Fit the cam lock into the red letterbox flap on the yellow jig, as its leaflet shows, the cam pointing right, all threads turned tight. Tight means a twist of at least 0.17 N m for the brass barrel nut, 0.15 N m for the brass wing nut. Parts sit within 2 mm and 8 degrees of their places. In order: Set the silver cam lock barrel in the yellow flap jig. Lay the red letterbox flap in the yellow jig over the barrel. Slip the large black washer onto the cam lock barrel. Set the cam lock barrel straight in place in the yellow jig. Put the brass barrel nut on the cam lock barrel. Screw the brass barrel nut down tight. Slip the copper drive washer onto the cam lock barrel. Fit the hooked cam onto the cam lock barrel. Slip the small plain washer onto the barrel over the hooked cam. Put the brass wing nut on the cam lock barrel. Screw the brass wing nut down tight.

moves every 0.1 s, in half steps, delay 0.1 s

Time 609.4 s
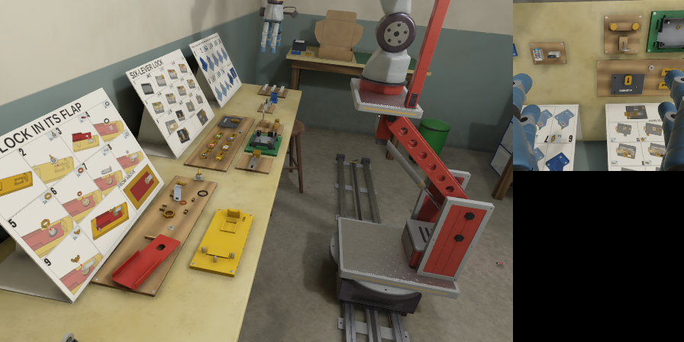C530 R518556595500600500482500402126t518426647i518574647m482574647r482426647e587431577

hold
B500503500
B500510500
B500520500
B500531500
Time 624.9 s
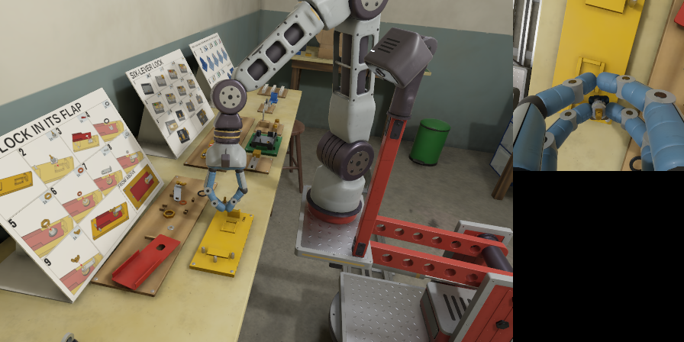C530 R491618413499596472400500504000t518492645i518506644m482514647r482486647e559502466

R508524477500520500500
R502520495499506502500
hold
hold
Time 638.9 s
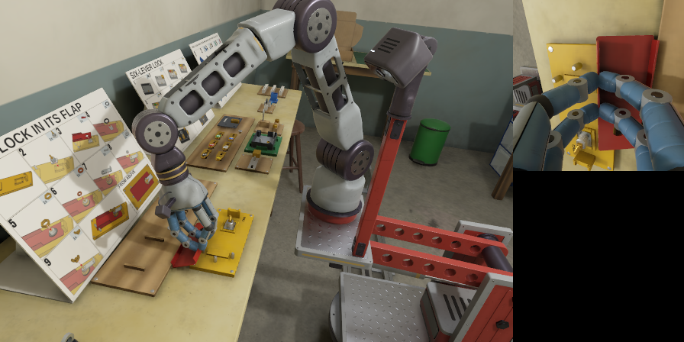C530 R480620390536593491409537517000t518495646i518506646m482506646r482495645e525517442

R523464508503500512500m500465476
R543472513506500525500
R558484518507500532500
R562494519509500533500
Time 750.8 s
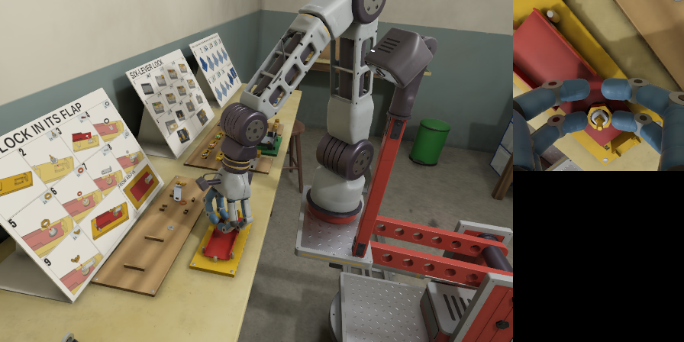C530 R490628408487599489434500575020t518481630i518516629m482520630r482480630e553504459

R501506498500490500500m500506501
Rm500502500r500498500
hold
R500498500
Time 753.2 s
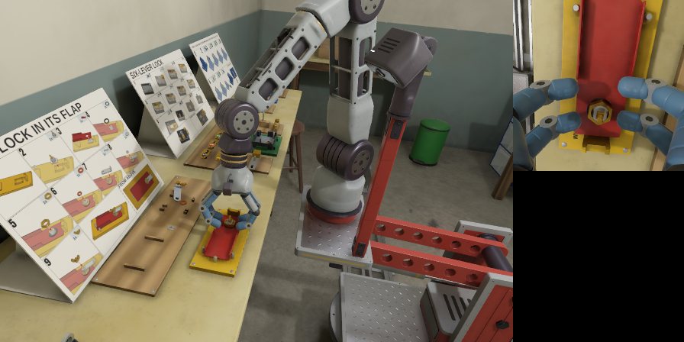C530 R494625407500598483400500499034t518475631i518525631m482525631r482475631e553504460

R503500499500484500500
R503498499500490500500
R500500500
hold
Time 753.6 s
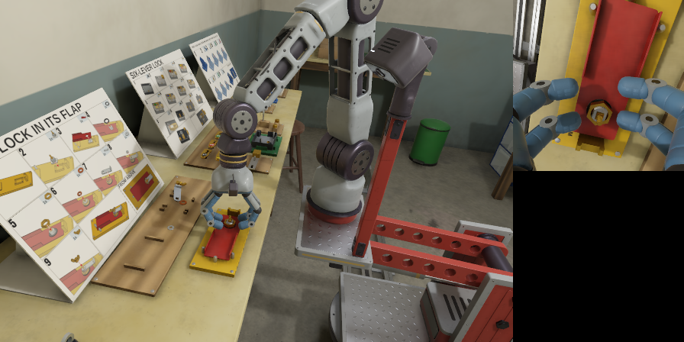C530 R494625406502598483401500488034t518475631i518525631m482525631r482475631e552504460

hold
hold
R493490506500494500500t500504500i500496500m500496500r500504500
R485482513498484499500t500503499i500497499m500498499r500502499
R467484529496468498500t500507497i500491496m500491496r500509496
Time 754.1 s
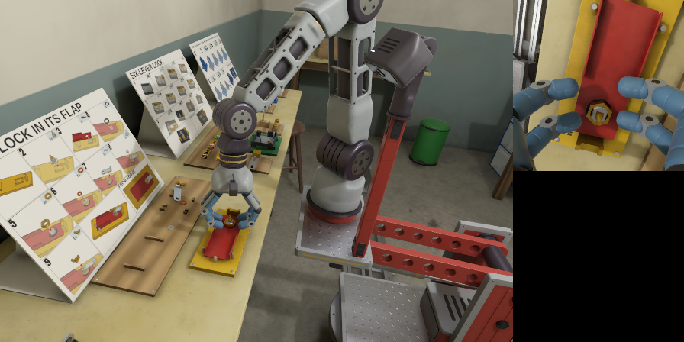C530 R493623408503598482401500484029t518478631i518523631m482523630r482477630e552504460

R451494544495452498500t500502500i500498500m500498500r500502500
R438502553495438498500t500500499i500497500m500497500r500503500
R435504556495432498500t500503498i500492497m500492497r500508497
R430506558495432498500t500498501i500501501m500501501r500499501
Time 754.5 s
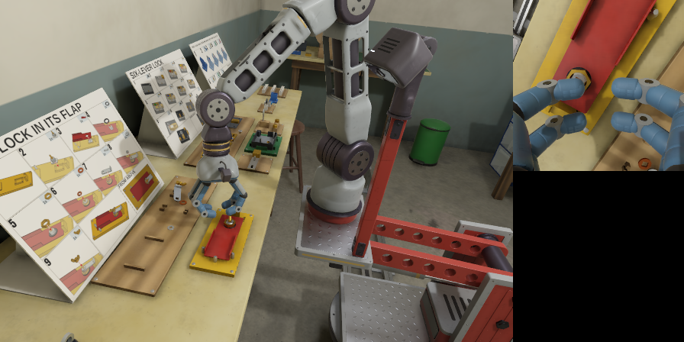C530 R482623417512597481415500447021t518481629i518518629m482518629r482482629e543506461

R432504557495432498500t500499502m500502502r500498502
R438504553495438496500t500498502
R447504544497446497500
R460504535499458497500
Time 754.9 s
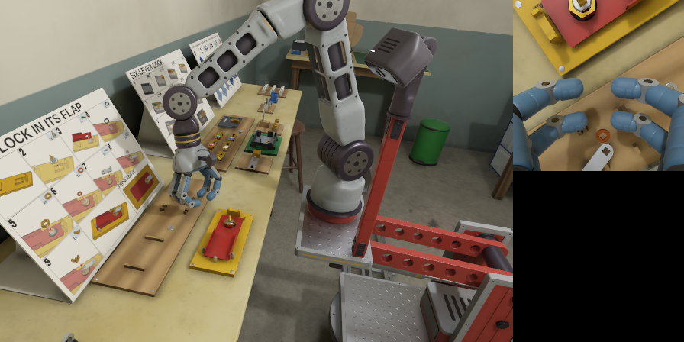C530 R469624428523596485445500416024t518480631i518520630m482520631r482480631e530511461

R473502521501472498500
R486500511500486500500
hold
hold
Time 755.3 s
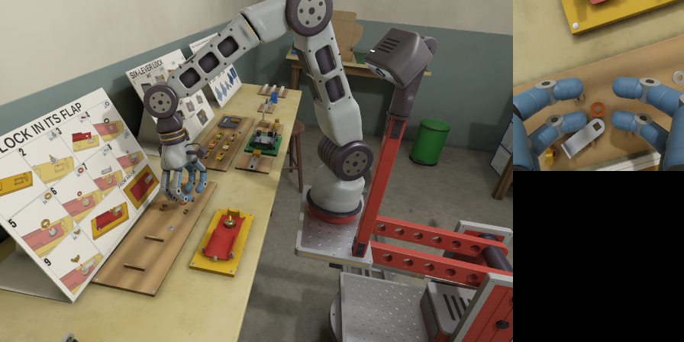C530 R466624431525596488457499410025t518480631i518520630m482520631r482480631e526512461

hold
hold
R500504500
R502508501500498500500
R502510501
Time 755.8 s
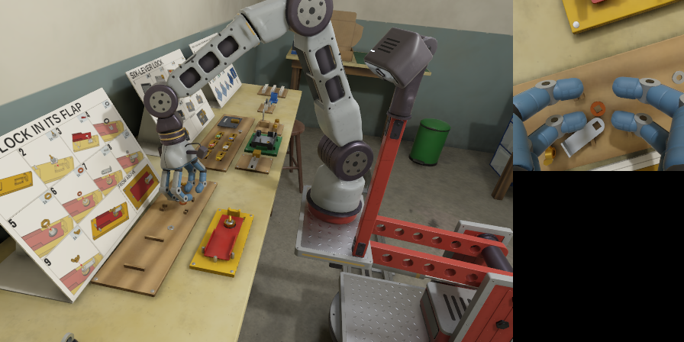C530 R466624431525596488457500410025t518480631i518520630m482520631r482480631e526512461

R502510501
R502512501500498500500
R502514501
R500514500
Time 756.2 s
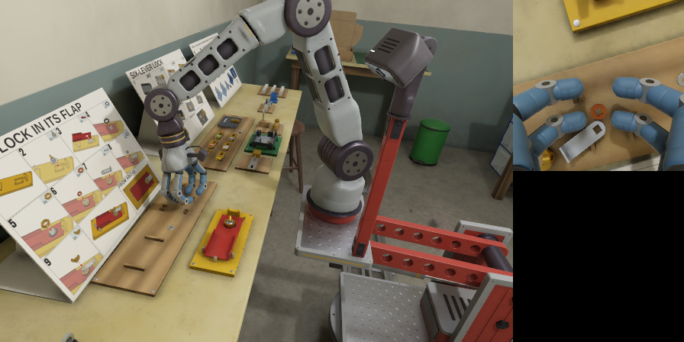C530 R466627432525596488458499409025t518480631i518520630m482520631r482480631e525513461

R500512500
R500512500
R500512500
R500510500
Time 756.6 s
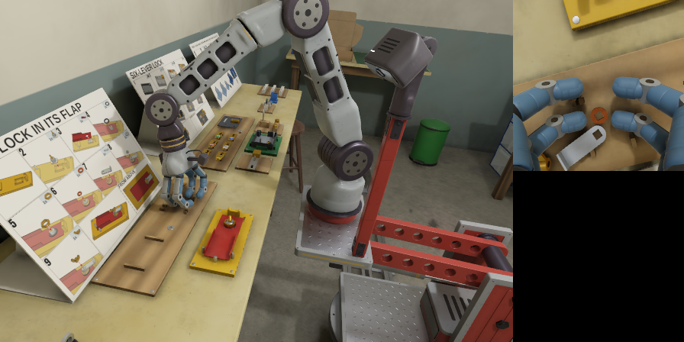C530 R466629432525596488458500409025t518480631i518520630m482520631r482480631e524514460

R500506500
R500504500
R500500500
Rm500501500
Rr500499500
hold
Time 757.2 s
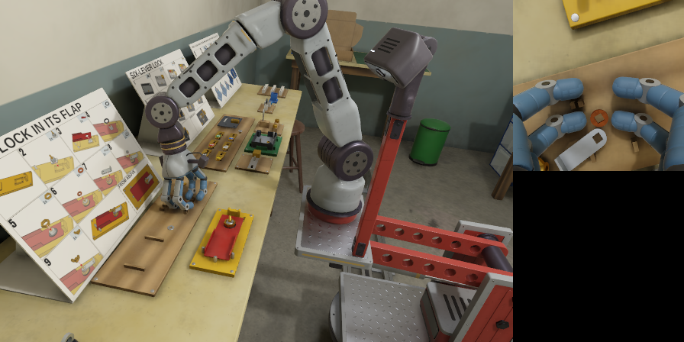C530 R466630432525596488458500409025t518480631i518520630m482521631r482479630e524514460

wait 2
R500500500501500498500t500502500i500499500m500499500r500501500
Rt500505500i500495500m500495500r500505500
R500500500499500497500
Rt500504500i500495500m500495500r500505500
Rt500503500i500495500m500495500r500505500
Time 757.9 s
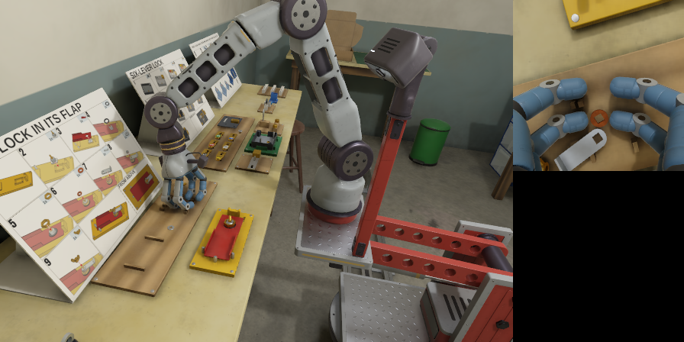C530 R466630432526596488458500409016t518484631i518516630m482517631r482483630e523514460

R500500500i500496500m500495500r500505500
Rt500503500
Rt500499499i500499499m500498499r500502499
R500502500t500500499i500496498m500495497r500505497
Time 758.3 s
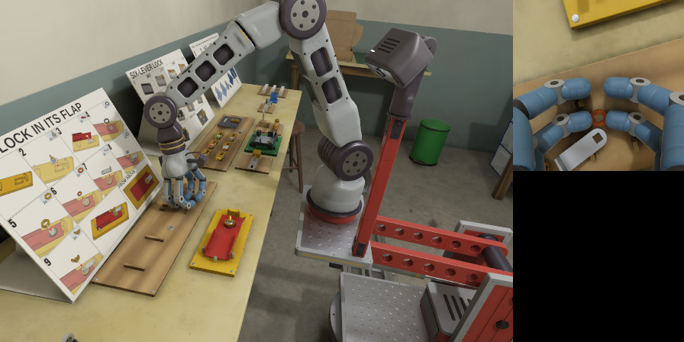C530 R466630432526596488458500409009t518487630i518512630m482514631r482486631e523514460

R500500500t500500499
R506490496t500501499m500494497r500506497
R516478490500504500500i500499499
R536472475500510500500
